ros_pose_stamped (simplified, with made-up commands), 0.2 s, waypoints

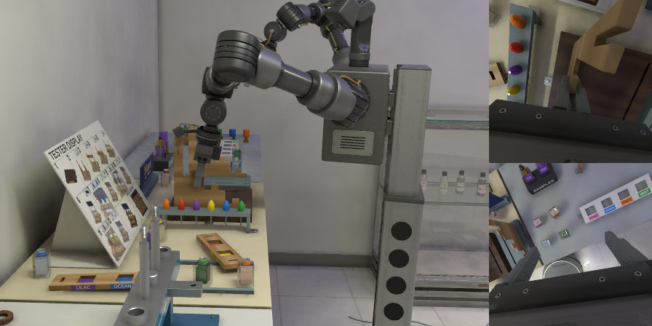R 458 -290 332, 42 0 -91, 0 -100 0, 110. L 460 341 106, 20 5 -98, 22 -97 0, 6. Base. Camera -14 1766 529, 23 -95 -24, -97 -24 2
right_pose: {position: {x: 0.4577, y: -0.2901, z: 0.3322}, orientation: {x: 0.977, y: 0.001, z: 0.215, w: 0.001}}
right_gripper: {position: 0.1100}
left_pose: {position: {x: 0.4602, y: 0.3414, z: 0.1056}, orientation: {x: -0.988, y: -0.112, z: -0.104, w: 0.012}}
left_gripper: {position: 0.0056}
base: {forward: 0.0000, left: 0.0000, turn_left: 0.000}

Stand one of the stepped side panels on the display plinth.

right_pose: {position: {x: 0.4579, y: -0.2899, z: 0.3322}, orientation: {x: 0.977, y: 0.001, z: 0.215, w: 0.000}}
left_pose: {position: {x: 0.4603, y: 0.3413, z: 0.1046}, orientation: {x: -0.988, y: -0.112, z: -0.104, w: 0.012}}
left_gripper: {position: 0.0266}
